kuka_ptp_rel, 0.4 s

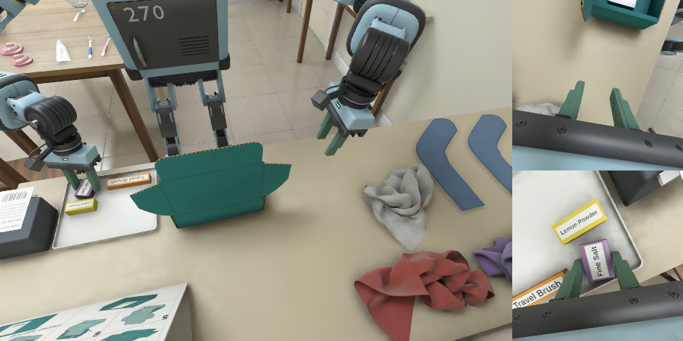R joints 55 61 -68 123 40 -78 80, 384 -296 23, 25 -7 -97, -30 -95 -1, 44. L joints 96 53 -77 91 91 -88 -54, 518 305 194, -2 -17 -99, -100 1 2, 40. Torso joints 469. Base. Camera 869 43 627, -57 16 -80, 24 97 2

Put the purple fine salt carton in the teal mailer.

R: PTP_REL {A1 0.01, A2 0.05, A3 0.03, A4 0.05, A5 0.05, A6 -0.01, A7 -0.04}
R: GRIP(36.6)
